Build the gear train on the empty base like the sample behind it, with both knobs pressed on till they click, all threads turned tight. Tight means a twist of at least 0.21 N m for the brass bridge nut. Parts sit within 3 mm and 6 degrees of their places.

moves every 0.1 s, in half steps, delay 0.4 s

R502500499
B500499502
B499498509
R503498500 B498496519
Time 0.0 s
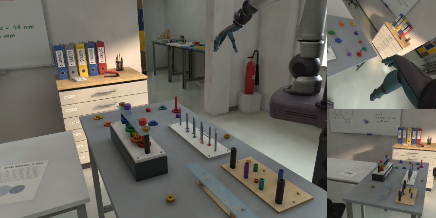C520 R581544599500600500420500559096t515488623i521606624m504606625r487607622l472604602e645466511

R503498500 B498493528
B498491537
B497489545
B496488553
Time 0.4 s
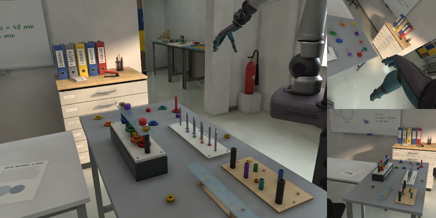C520 R579544597500600500418500557096t515488623i521606624m504606625r487607622l472604602e645466511

B495486560
B495484566
B495483571
B496482575
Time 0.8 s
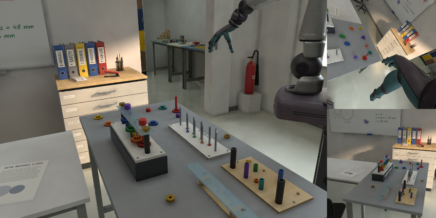C520 R571544590500600500411500546096t515488623i521606624m504606625r487607622l472604602e648466513

B495481578
B495480581
B495480582
B495480582
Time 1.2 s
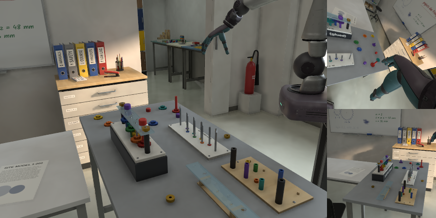C520 R561544575500600500404500526096t515488623i521606624m504606625r487607622l472604602e652466516

B494481581
B495481579
B495482576
B495483571
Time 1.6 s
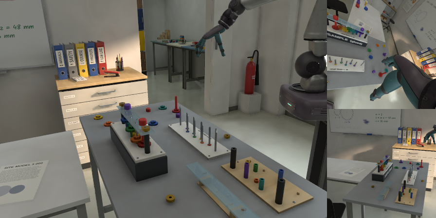C520 R553544556500600500400500502096t515488623i521606624m504606625r487607622l472604602e656466521

B495484566
B496485560
B497487554
B497489546
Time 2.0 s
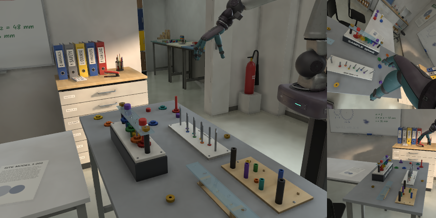C520 R550544537500600500402500479096t515488623i521606624m504606625r487607622l472604602e659466526

B497491538
B498494529
B498496520
B499498510
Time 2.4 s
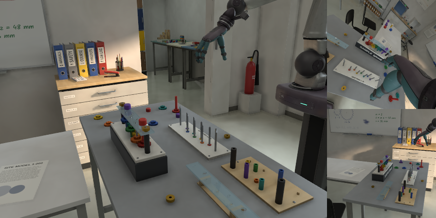C520 R551544523500600500407500464096t515488623i521606624m504606625r487607622l472604602e659466531

hold
hold
R502488493500498500500t500505501i500495501m500494500r500494500l500496502
R503478485500496500500t500512501i500488501m500488500r500488500l500491505
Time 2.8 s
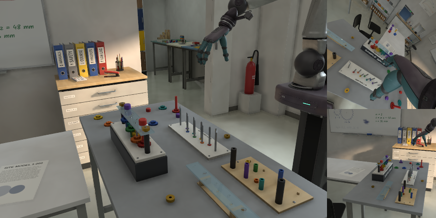C520 R552544518500600500409500458096t515488623i521606624m504606625r487607622l472604602e660466532

R507490465500492500500i500486501m500488500r500488500l500492504
R512516446500488500500t500513500i500488500m500488500r500488500l500494503
R514548426500482500500t500512500i500489500m500488500r500488500l501492503
R515568415500480500500t500513500i500489500m500488500r500488500l501492503
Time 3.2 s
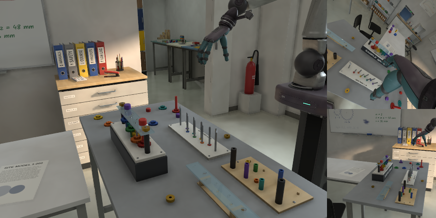C520 R552542516500600500410500457092t515493624i521600626m504601625r488601622l472600604e660466532

R515580409500480500500t500513500i500489500m500488500r500488500l501490502
R517584408500478500500t500512500i500489500m500488500r500488500l500487500
R518584409498478501500t500510500i500489500m500488500r500489500
R516582411498478501500t500508500i500494500m500495500r500495500l499491499
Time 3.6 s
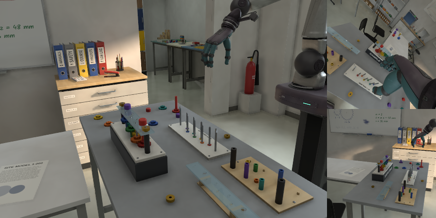C520 R554548504500600500414500448061t515509624i521584626m504585625r488585622l472590609e658466532

R516582411498480501500t500502500i500496500m500496500r500496500l500495500
R516582411500480500500t500502500l500496500
R516582411499480498500t501506499i500494499m500496499
R516582411499478498500t500501500i500499500m500499500
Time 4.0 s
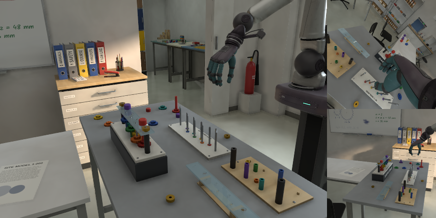C520 R557563488500600500422500437035t515522624i521571626m504572625r488572622l472577609e649466528

R516582411498478501500l500499500
R516582411498478501500
R516586416498480501500
R514588423498482501500i500501500
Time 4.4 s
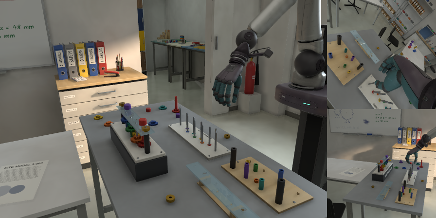C520 R560579471501600501431501428027t516526624i521567625m504569625r488570622l472573609e635469523

R511580444498488501500
R509564467
R504536486497496500500
R502514496
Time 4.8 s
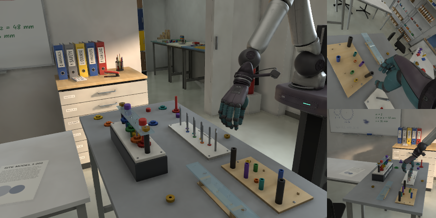C520 R562595455500600501441501419031t515524624i521569626m504570625r488570622l472572609e618476518

hold
R501500502500500500500
hold
hold
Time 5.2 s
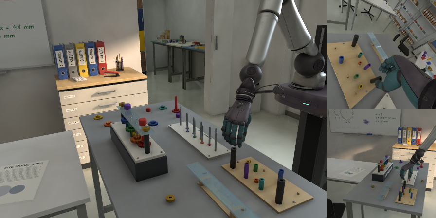C520 R563603451500600500444500417031t515524624i521570626m504570625r488570622l472572609e607482520

hold
hold
hold
hold
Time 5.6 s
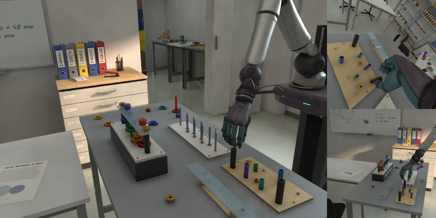C520 R563603451500600500444500417031t515524624i521570626m504570625r488570622l472572609e607482520

R503498503
R504496505
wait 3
R491510508500502500500
R482524513500504500500
R478538514500506500500
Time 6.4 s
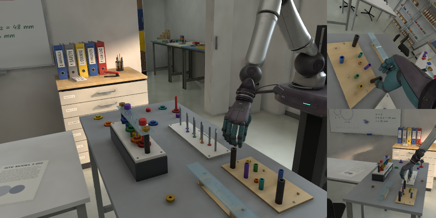C520 R563603451500600500444500417031t515524624i521570626m504570625r488570622l472572609e607482520

R481546511
R489554509501504502500
R495556507
R500554503
R501546502498500501500t500506500i500493500m500494500r500494500l500494500
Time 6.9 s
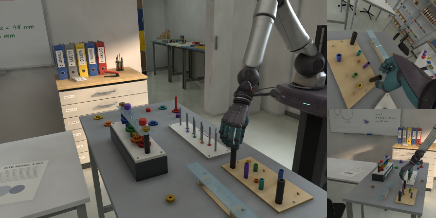C520 R560608452500600500442500419031t515524624i521570626m504570625r488570622l472572609e600487522

R501532502t500502500i500498500m500499500
Rt500506499i500496499m500498499r500494500l500494500
R503504500t500504500i500494500m500495500r500494500l500495500
Ri500495500m500495500r500495500l500495500
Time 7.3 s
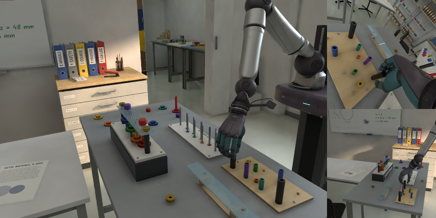C520 R559618453500600501441501419031t515524624i521570626m504570625r488570622l472572609e591496526

Rt500503500i500496500
Rt500504500i500497500m500496500
Rt500501500i500498500m500499500
Rt500505498i500497499m500499499r500496500l500496500
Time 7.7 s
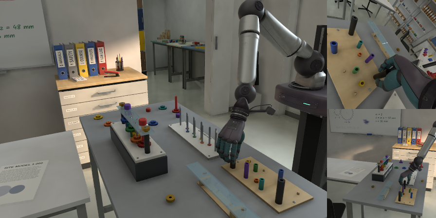C520 R559621453500600500441500419019t515530624i521563626m504565625r488562622l472564609e589498527

Rt501509497i500495498m500498499
Rm500498499
Rt500505499i500497499
Rt500504499m500497499r500499500
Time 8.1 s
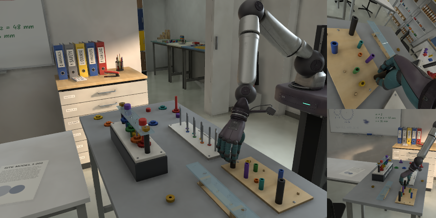C520 R559621453500600500441500419014t515532624i521560626m504562625r488559622l472561609e589498527

hold
Ri499496499
hold
R500496503
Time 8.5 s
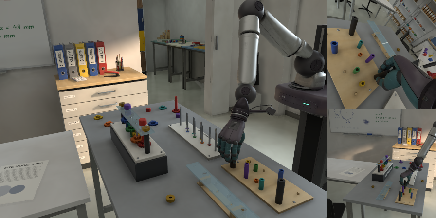C520 R559621453500600500441500419013t515533624i521560625m504562625r488556622l472558609e589498527

R500484503
R501470502
R503458500
R501454502
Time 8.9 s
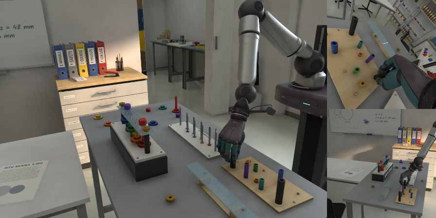C520 R559621453500600500441500419013t515533624i521559625m504561625r488555622l472558609e589498527

R501466502
hold
hold
hold
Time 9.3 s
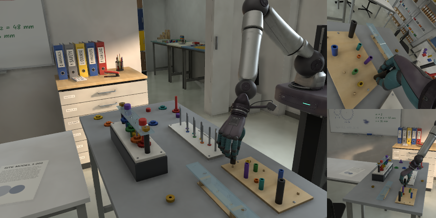C520 R559615453499600500441500419012t515533624i521559625m504561625r488555622l472558609e594492525

B500499501
B499490501
B497477500
B496468500
B497470500
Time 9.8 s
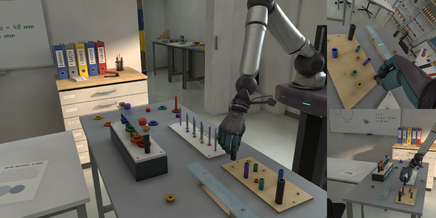C520 R559613453500600500441500419012t515533624i521559625m504561625r488555622l472558609e596490525

B499483500
hold
hold
hold
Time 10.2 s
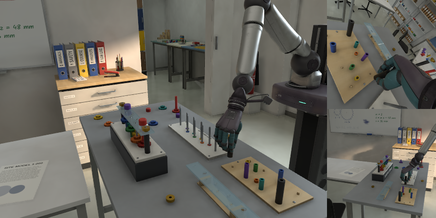C520 R556613463500600500441500419012t515533624i521559625m504561625r488555622l472558609e592490536

hold
hold
hold
hold
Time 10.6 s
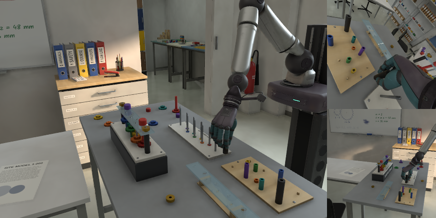C520 R555613464500600500441500419012t515533624i521559625m504561625r488555622l472558609e592490536

hold
R497478515500506500500
R490456529500512500500
R486428546500518500500
